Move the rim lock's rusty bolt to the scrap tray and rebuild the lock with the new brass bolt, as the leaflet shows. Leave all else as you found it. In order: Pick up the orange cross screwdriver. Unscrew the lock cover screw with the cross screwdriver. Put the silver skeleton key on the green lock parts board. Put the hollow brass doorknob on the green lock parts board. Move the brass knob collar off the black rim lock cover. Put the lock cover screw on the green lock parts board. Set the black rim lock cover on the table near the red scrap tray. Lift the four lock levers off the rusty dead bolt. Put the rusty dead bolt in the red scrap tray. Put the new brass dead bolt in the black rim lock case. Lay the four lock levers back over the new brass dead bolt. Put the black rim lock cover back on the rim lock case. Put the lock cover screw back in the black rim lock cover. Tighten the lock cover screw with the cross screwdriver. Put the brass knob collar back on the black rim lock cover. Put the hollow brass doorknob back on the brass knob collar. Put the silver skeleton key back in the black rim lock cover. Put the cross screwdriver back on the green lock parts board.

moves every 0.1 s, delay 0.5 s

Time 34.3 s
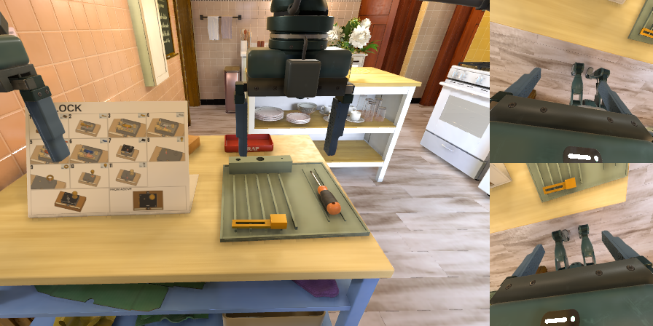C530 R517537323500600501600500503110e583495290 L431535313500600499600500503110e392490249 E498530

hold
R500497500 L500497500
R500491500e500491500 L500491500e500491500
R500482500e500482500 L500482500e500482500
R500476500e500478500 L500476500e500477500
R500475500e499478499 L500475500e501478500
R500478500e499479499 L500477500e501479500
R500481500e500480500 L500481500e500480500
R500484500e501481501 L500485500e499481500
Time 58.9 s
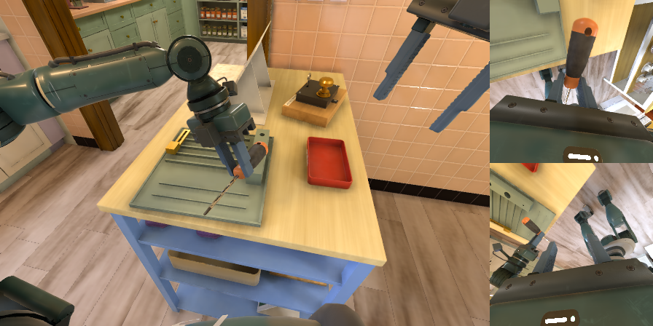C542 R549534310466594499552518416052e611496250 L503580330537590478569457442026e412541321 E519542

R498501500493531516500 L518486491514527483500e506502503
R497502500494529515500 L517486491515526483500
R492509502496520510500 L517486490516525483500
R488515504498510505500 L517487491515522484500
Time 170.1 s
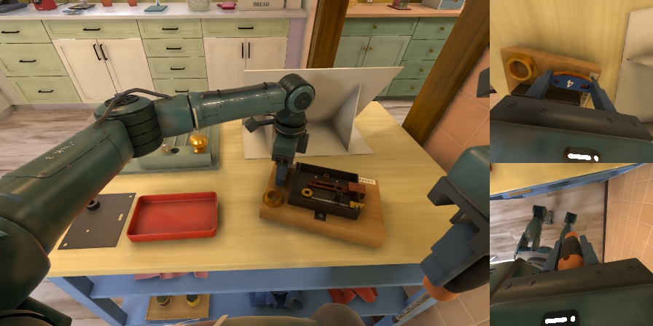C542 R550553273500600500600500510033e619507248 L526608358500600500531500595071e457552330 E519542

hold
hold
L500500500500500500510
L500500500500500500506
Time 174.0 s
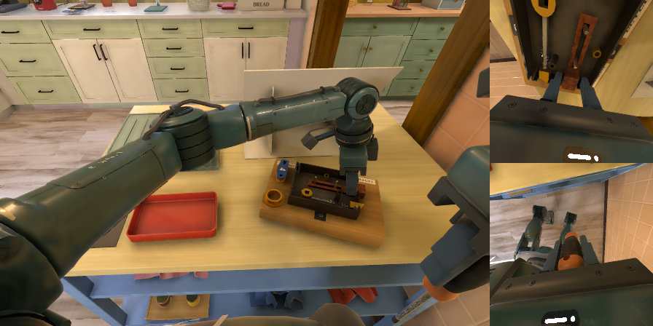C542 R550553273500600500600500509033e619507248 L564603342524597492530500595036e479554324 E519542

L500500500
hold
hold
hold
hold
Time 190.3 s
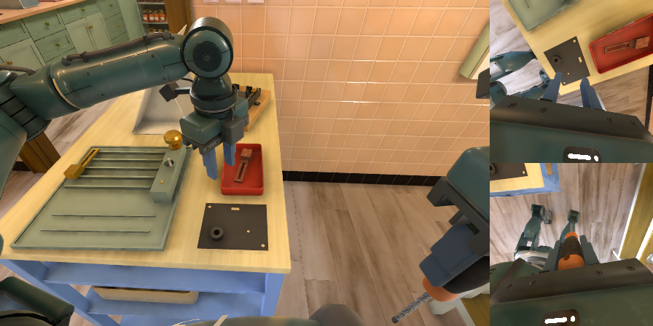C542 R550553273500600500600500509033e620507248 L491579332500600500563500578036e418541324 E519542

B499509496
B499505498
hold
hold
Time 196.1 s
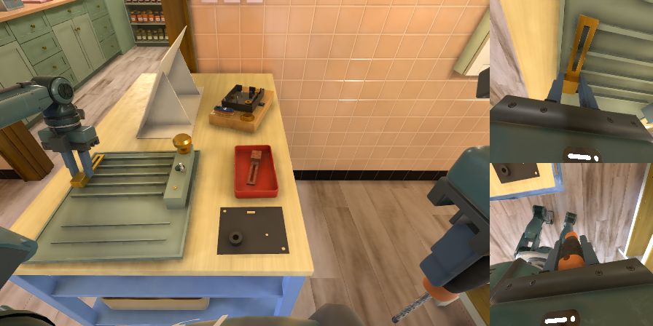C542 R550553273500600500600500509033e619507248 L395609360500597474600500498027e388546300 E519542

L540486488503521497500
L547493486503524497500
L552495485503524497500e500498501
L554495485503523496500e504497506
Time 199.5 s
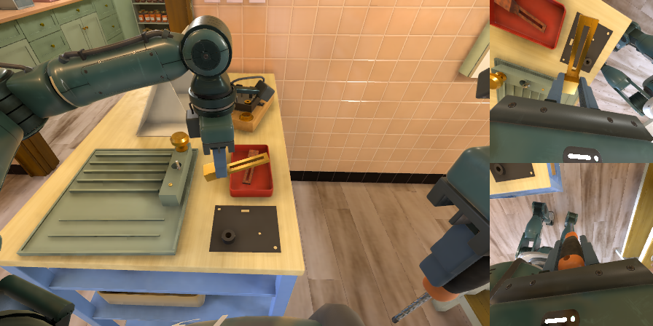C542 R550553273500600500600500509033e621507249 L490578332500600500515500401027e418540323 E519542

B506465521
B507463522
B507462522
B507462522
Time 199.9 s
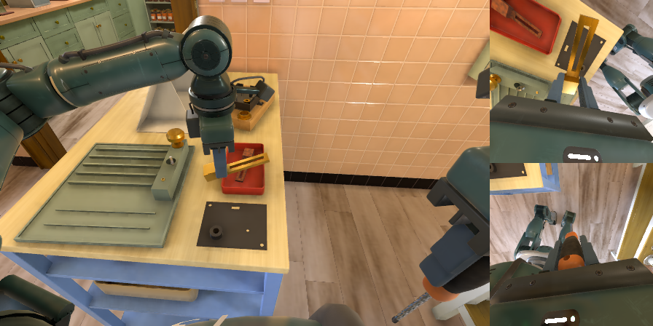C542 R550553273500600500600500509033e621507249 L491578332500600500515500401027e419540323 E519542

B507462522
B507462522
B506464522
B506464522
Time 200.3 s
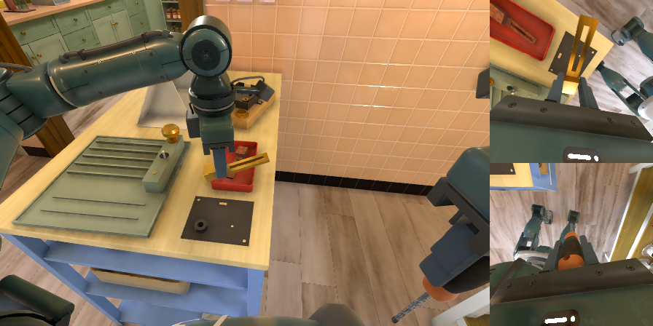C542 R550553273500600500600500509033e621507249 L490578332500600500515500401027e419540323 E519542

B506466520
B506467519
B506470518
B505472516
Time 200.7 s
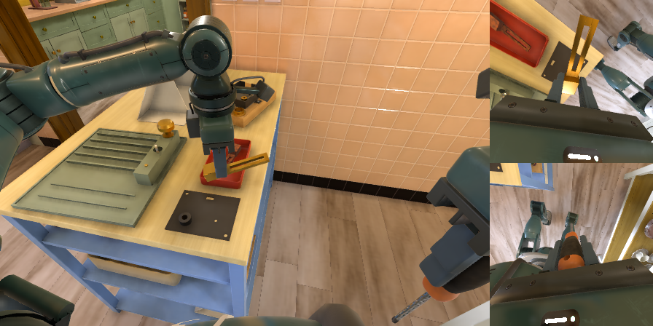C542 R550553273500600500600500510033e621507249 L490578332500600500515500401027e419540323 E519542

B504475514
B504478513
B503481512
B503484509
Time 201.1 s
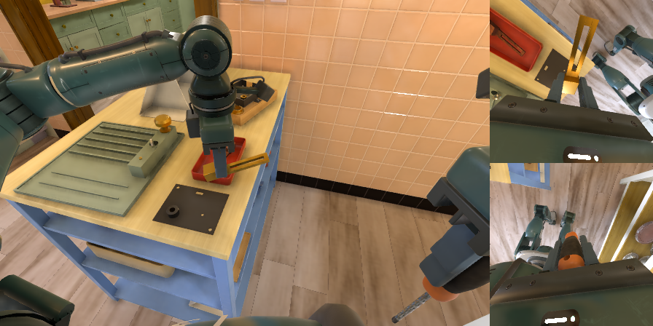C542 R549553273500600500600500510033e621507249 L490578332500600500515500401027e418540323 E519542

B502488507
B501492505
B501495503
hold
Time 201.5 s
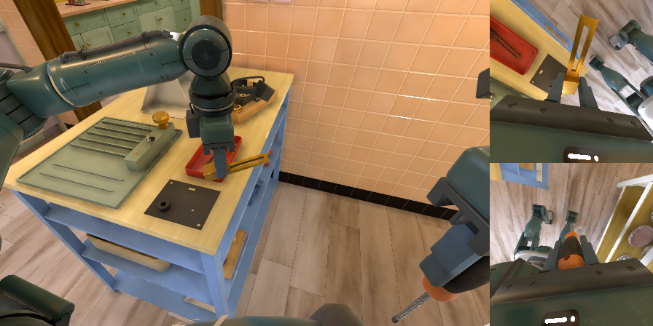C542 R549553273500600500600500510033e620507249 L490578332500600500515500401027e418540324 E519542

B502498502
B504496505
B507493509
B510490512
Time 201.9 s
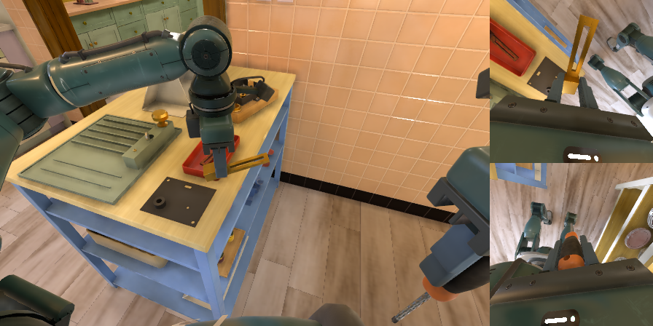C542 R550553273500600500600500510033e619507248 L490578332500600500515500401027e418540324 E519542

B512488514
B515486517
B517484520
B519482524
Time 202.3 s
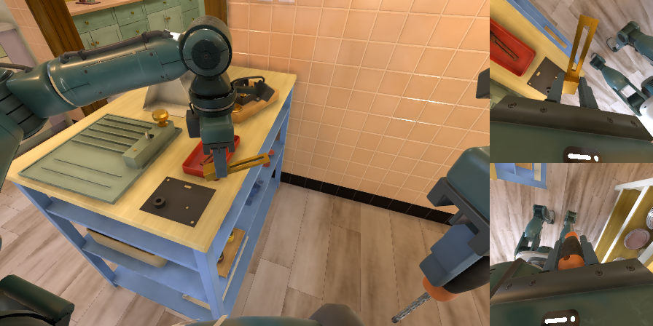C542 R550553273500600500600500509033e620507249 L491578332500600500515500401027e418540324 E519542

B522479526
B524477528
B526476531
B528474534
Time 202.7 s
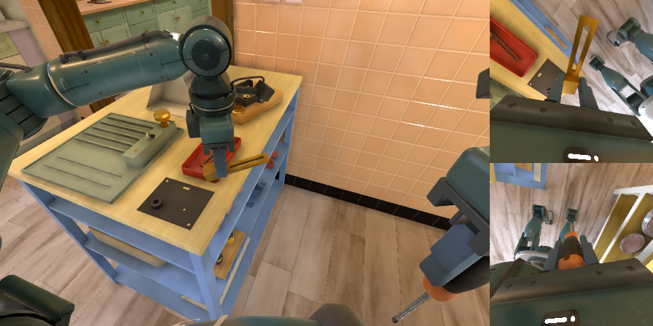C542 R550553273500600500600500510033e620507250 L490578332500600500515500401027e418540324 E519542

B530472535
B532471537
B534469540
B535468541
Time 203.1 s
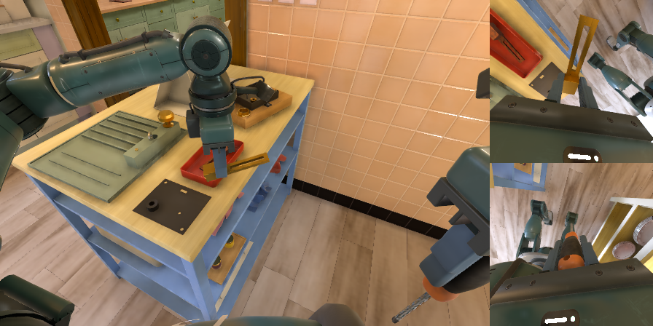C542 R550553273500600500600500509033e621507251 L490578332500600500515500401027e418540324 E519542

B537467542
B539465544
B539465545
B540464547
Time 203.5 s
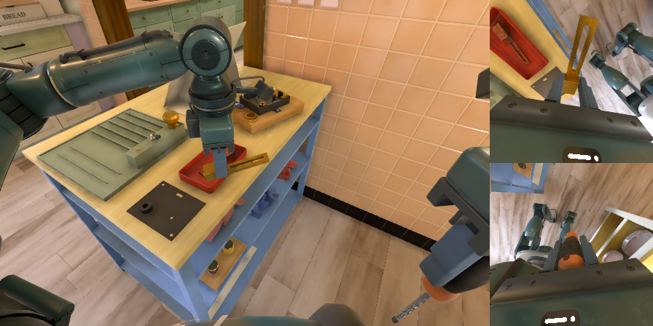C542 R550553273500600500600500510033e621507252 L490578332500600500515500401027e418540324 E519542

B540464547
B541463548
B542462549
B542462549
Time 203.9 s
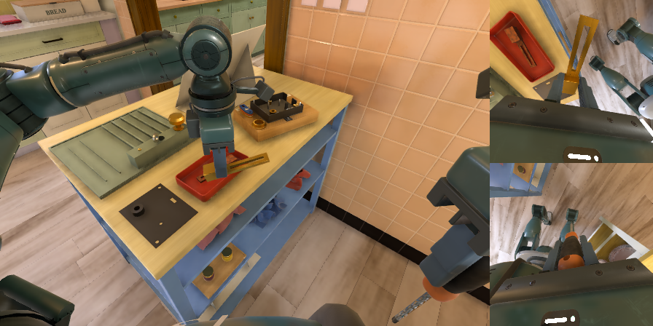C542 R550553273500600500600500509033e621507252 L490578332500600500515500401027e418540324 E519542

B542462548
B542462549
B541463548
B541463548
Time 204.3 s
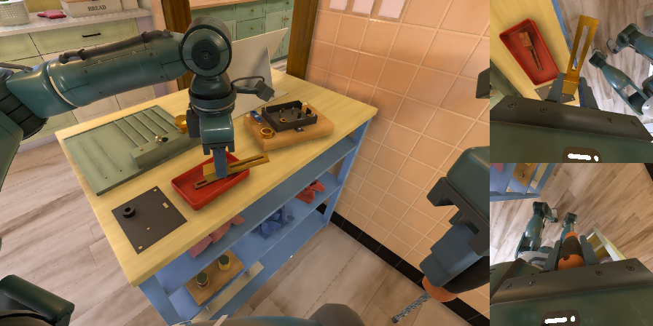C542 R550553273500600500600500509033e622507252 L490578332500600500515500401027e419540324 E519542

B541463547
B540465546
B539465546
B538466545
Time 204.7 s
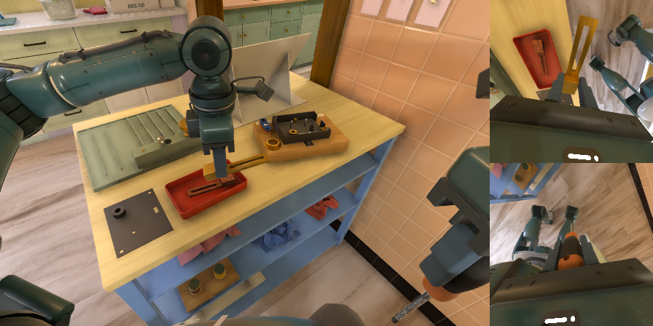C542 R549553273500600500600500510033e621507252 L490578332500600500515500401027e418540324 E519542

B536466543
B535468540
B533470538
B532471537
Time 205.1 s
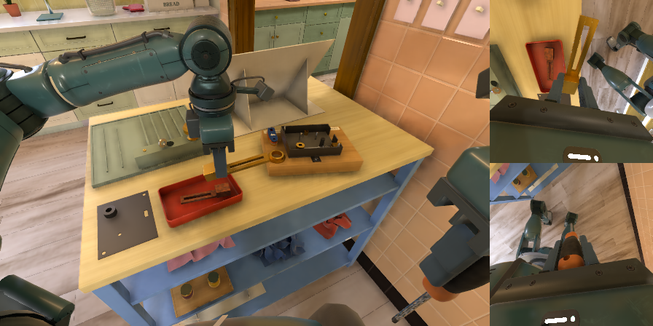C542 R549553273500600500600500510033e621507252 L490578332500600500515500401027e418540324 E519542

B530472536
B527474533
B525476530
B523479527
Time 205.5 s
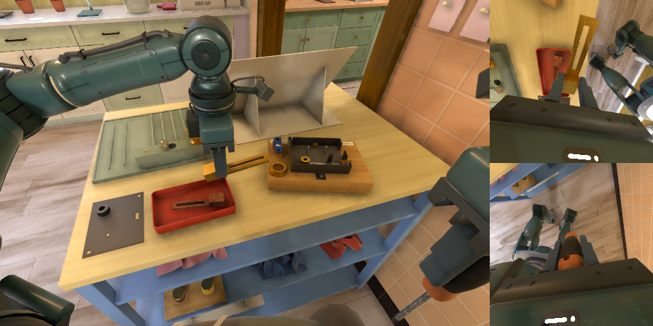C542 R549553273500600500600500510033e621507251 L490578332500600500515500401027e418540324 E519542

B521481525
B519482523
B517484519
B514487516
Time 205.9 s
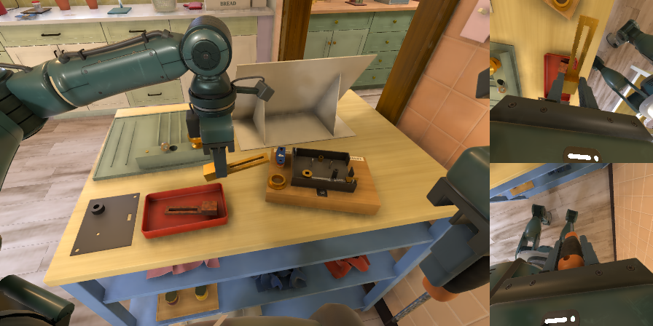C542 R549553273500600500600500510033e620507250 L490578332500600500515500401027e418540324 E519542

B511489514
B509491511
B506494507
B504497504
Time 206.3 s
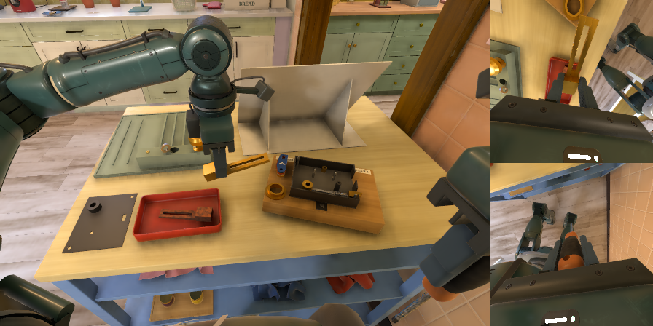C542 R550553273500600500600500509033e620507250 L490578332500600500515500401027e418540324 E519542

hold
hold
hold
R495500500500498500500 L509500501499490500500
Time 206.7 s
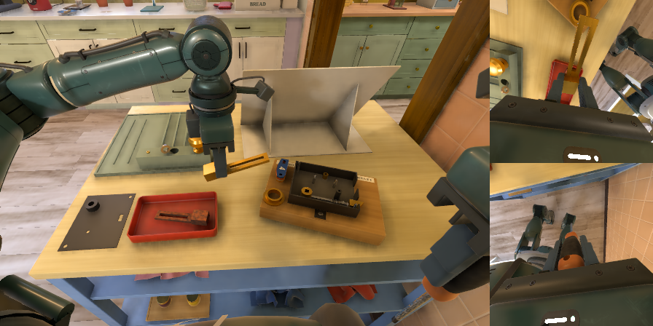C542 R550553273500600500600500509033e620507249 L490578332500600500515500401027e418540324 E519542

R489500501500497500500 L519501502497479500500
R488501502500497500500 L527502503496472500500
R490501501500497501500 L532503503495467500500
L534503503495464500500
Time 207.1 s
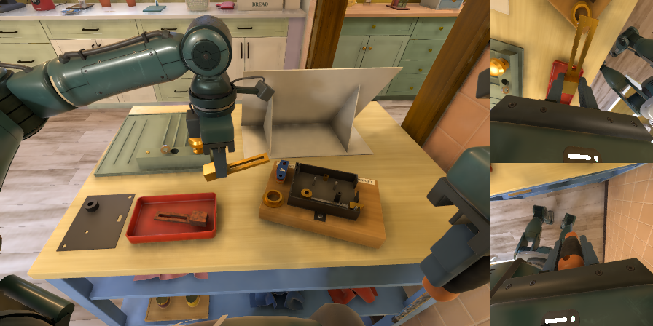C542 R550553273500600500600500509033e619507248 L490578332500600500515500401027e418540324 E519542

L534503503495464500500
R500499500 L534502503496464499500e527498506
L534502503496464499500
L534502504495464500500
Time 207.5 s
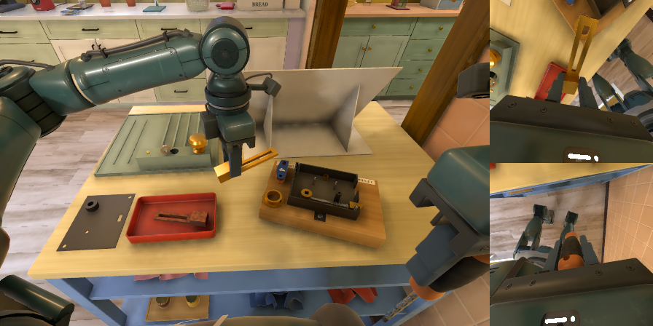C542 R545554274500600500599500513033e616505252 L499579333500600496547496412027e428540328 E519542

R500500500 L535502504495464500500
L535503504495464500500
L534503504495464499500
L534502504496464499500
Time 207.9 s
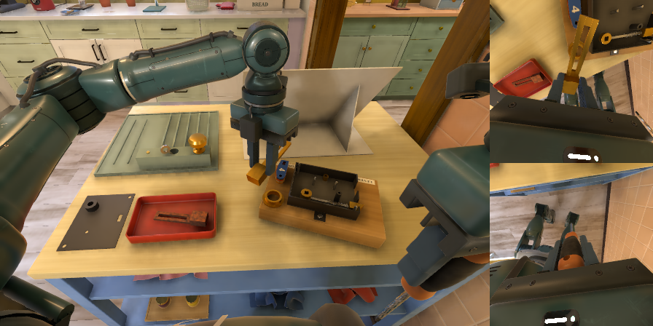C542 R545553274500600500599500515033e616505253 L514580334504599490586491449027e441540330 E519542

L534501505496465500500e524497498
L534502505495464500500e524498497
L533502505495464500500e523500496
L533503505495464500500e524501495
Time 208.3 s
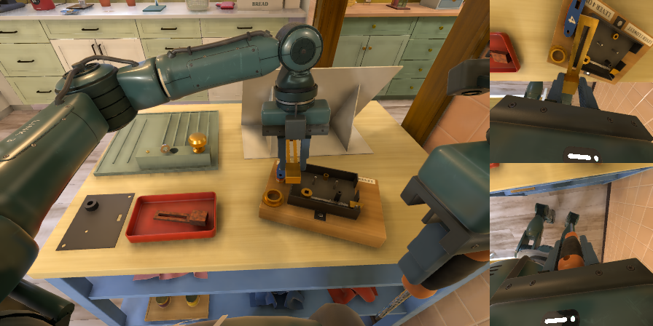C542 R544553274500600500599500515033e616505253 L530582336510598485599490502027e453541331 E519542

L531503505495464500500e524498495
L525502504496463500500
L520503503496466500500
L519511503497478499500
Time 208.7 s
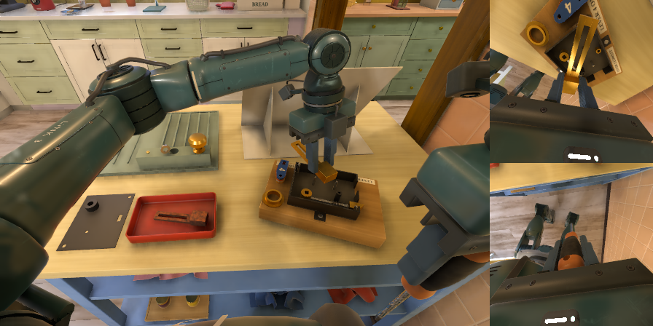C542 R545554274500600500599500515033e616506253 L544584338517597486584493554027e464542330 E519542

L518519503
L512520502500499500500
L504516500
L499508500
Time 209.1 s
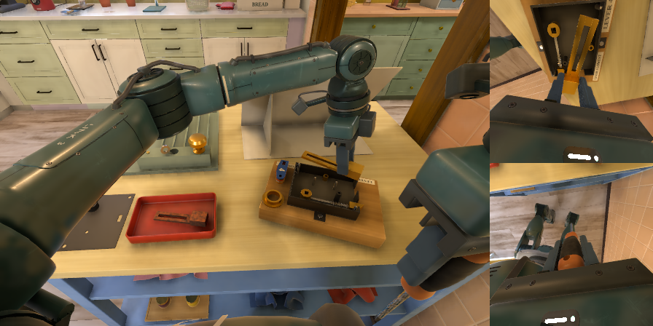C542 R545554274500600500599500515033e616506253 L557585340523597491543498590027e473541328 E519542

hold
hold
hold
hold
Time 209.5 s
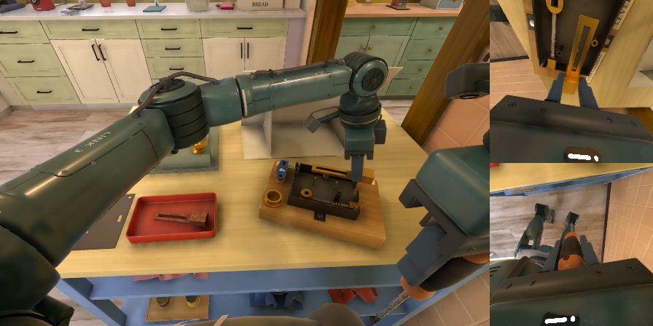C542 R544554274500600500599500515033e616506253 L563593341525597492531500595027e477545326 E519542

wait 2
L500500500
L500503501
L500505501500499500500
L500505501
L499504501
L499505501
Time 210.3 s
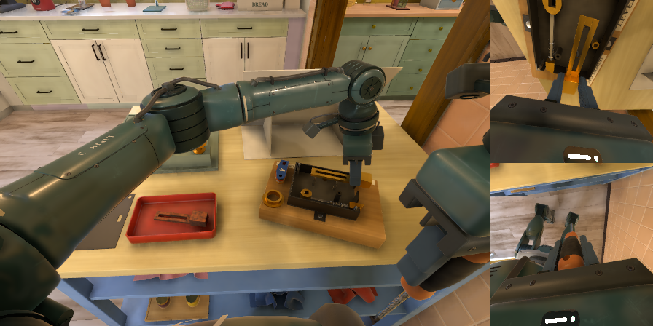C542 R545554274500600500599500515033e616506253 L563594341525597492531500595027e477546326 E519542

L500505500
L500505500
L500505500
L500505500
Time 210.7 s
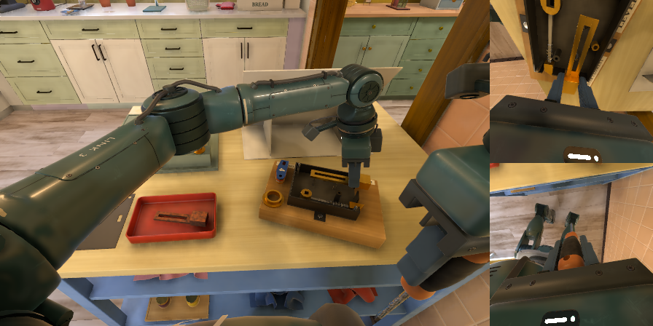C542 R545554274500600500599500515033e616506253 L563597342525597492531500595027e477547326 E519542

L500505500
L500504500
L500504500
L500505500
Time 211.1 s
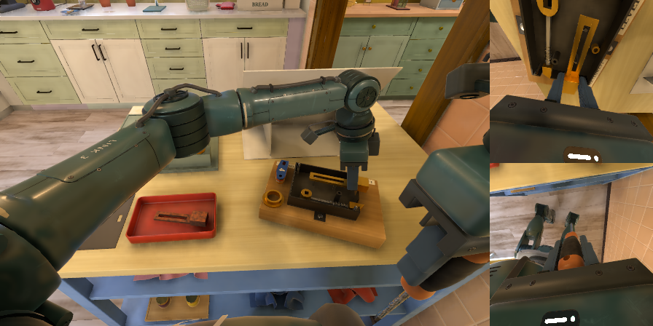C542 R545554274500600500599500515033e616506253 L563599342525597492531500595027e477549325 E519542

L500505500
L500505500
L500505500
L499505500
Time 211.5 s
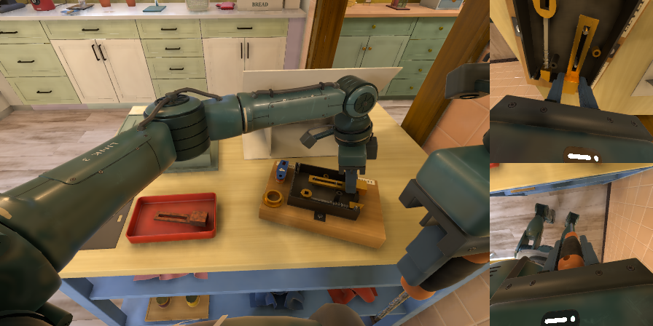C542 R545554274500600500599500515033e616506253 L563602342525597492531500595027e477550325 E519542

L499503500
L500502500
L500499500
hold
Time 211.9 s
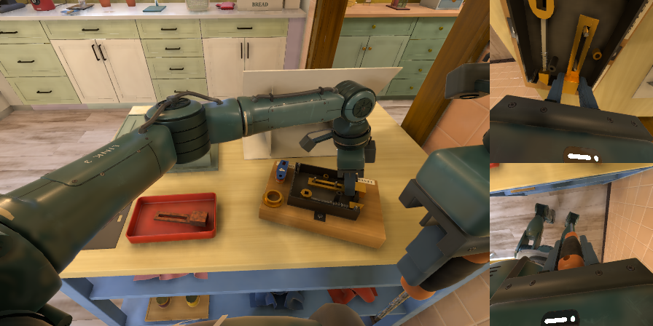C542 R545554274500600500599500515033e616506253 L563604342525597492531500595027e477551325 E519542

hold
hold
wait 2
L500500500500499500510
L500500500500499500509
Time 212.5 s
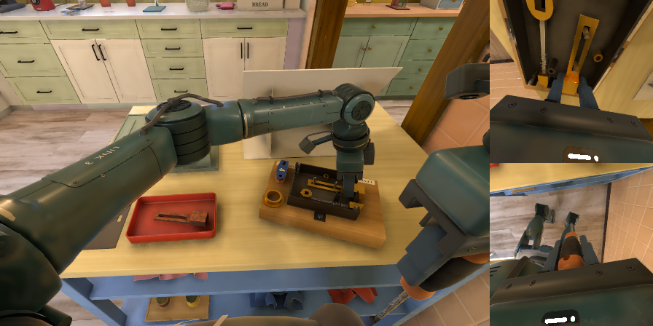C542 R545554274500600500599500515033e616506253 L563605342525597492531500595027e477551325 E519542

hold
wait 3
L500491500
L500481500
L499472500
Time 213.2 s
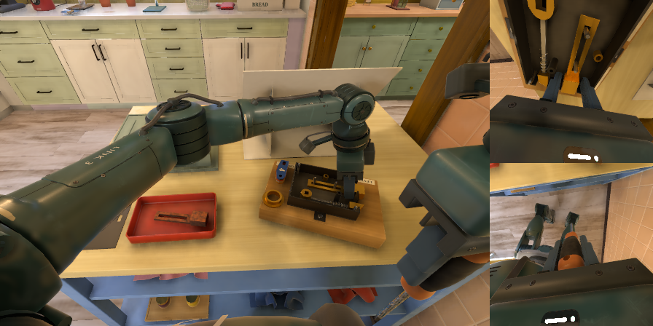C542 R545554274500600500599500515033e616506253 L563605342525597492530500595036e477551325 E519542

L495469502500500500540
L478477510501500504540
L460489517503500508540
L451498521503500510532e470491508
L449501522503500510500e472491508
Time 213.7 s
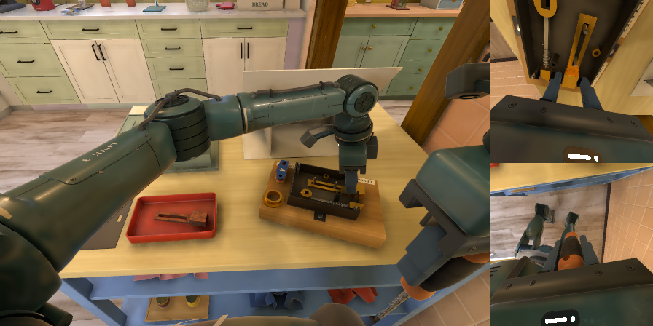C542 R545554274500600500599500515033e616506253 L563598342525597492530500595036e477548326 E519542

L449503522503500511500e474493506
L452506520503500511500
L464512516502500508500
L476520510501500504500
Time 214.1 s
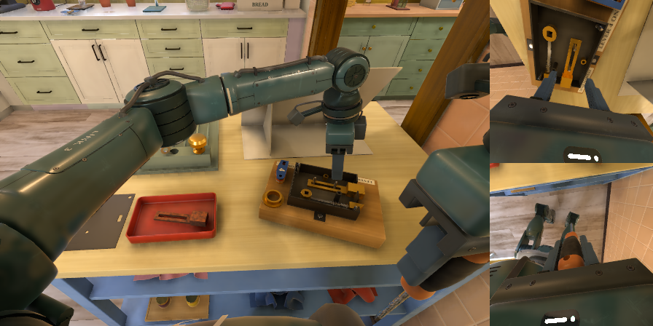C542 R545554274500600500599500515033e616506253 L548592348516599496530499596063e468544329 E519542

L488520505
L497516502
L501508500
hold
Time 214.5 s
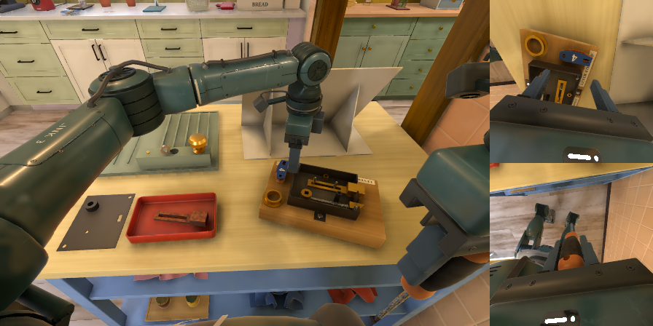C542 R545554274500600500599500515033e616506253 L529594357502600500530500595077e458542331 E519542

hold
L500500500
hold
hold
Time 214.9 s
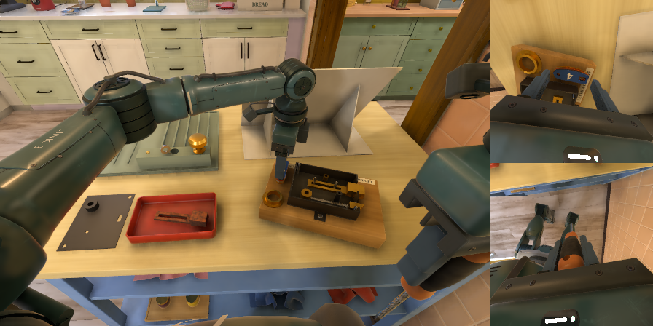C542 R545554274500600500599500515033e616506253 L526601358500600500530500595077e456546331 E519542

hold
L500501500
L500503500
L500505500
L500505500
L500505500
L500505500
L500505500
L500505500
